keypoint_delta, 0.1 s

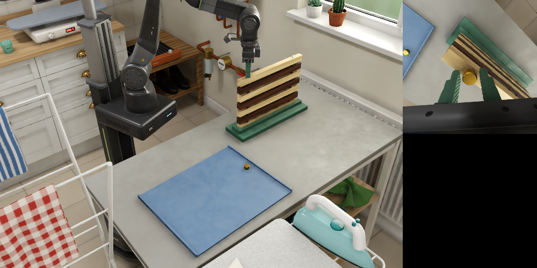R 159 849 1534, 0 100 0, 14 0 99, 30. Base. Camera 1146, -2 60 80, 100 4 0

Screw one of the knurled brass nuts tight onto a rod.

R499501500524499502476499497 B500500500
